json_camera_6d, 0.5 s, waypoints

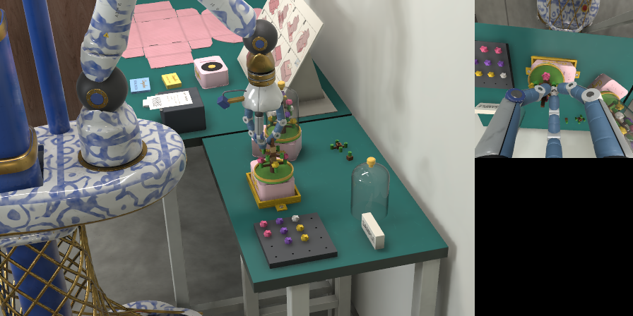R 60 -41 1792, 5 85 53, 22 -53 82, 12, tips 0 -14 146, 13 7 147, -11 7 147. Base. Camera 1053, -5 -85 -53
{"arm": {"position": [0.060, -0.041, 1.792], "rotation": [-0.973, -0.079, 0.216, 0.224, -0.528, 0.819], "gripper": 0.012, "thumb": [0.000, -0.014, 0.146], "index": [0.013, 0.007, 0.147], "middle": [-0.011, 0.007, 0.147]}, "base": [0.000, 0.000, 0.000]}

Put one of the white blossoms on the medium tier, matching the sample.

{"arm": {"position": [0.060, -0.049, 1.788], "rotation": [-0.973, -0.079, 0.216, 0.225, -0.527, 0.819], "gripper": 0.000, "thumb": [0.000, -0.011, 0.145], "index": [0.009, 0.005, 0.144], "middle": [-0.008, 0.004, 0.145]}, "base": [0.000, 0.000, 0.000]}
